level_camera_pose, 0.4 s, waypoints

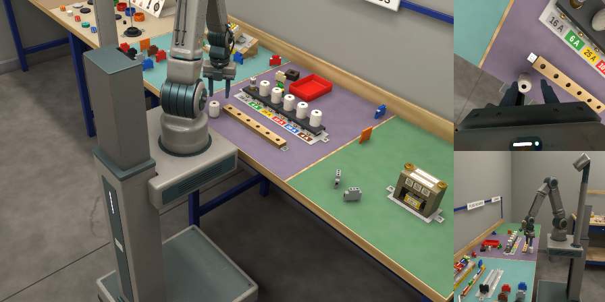R -3 877 1450, 0 100 1, 99 0 -16, 47. Base. Camera 968, 2 62 79, 100 -3 0
R499719612500600501599500484047 B500500500

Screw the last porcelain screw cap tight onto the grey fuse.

R499719612501600501599499484047 B476500500
